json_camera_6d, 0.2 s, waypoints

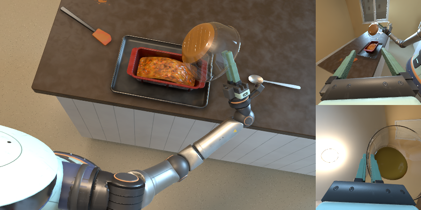R 212 -152 935, -34 -85 -41, -41 -26 87, 10. L -465 -131 839, 93 -19 31, 29 91 -30, 80. Camera 1995, 6 -36 -93
{"right": {"position": [0.212, -0.152, 0.935], "rotation": [0.846, -0.463, 0.264, -0.413, -0.257, 0.874], "gripper": 0.010}, "left": {"position": [-0.465, -0.131, 0.839], "rotation": [0.225, -0.368, -0.902, 0.289, 0.909, -0.299], "gripper": 0.080}}

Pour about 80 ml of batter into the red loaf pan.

{"right": {"position": [0.214, -0.152, 0.933], "rotation": [0.844, -0.458, 0.280, -0.437, -0.285, 0.853], "gripper": 0.000}, "left": {"position": [-0.466, -0.130, 0.838], "rotation": [0.224, -0.368, -0.902, 0.289, 0.909, -0.299], "gripper": 0.080}}
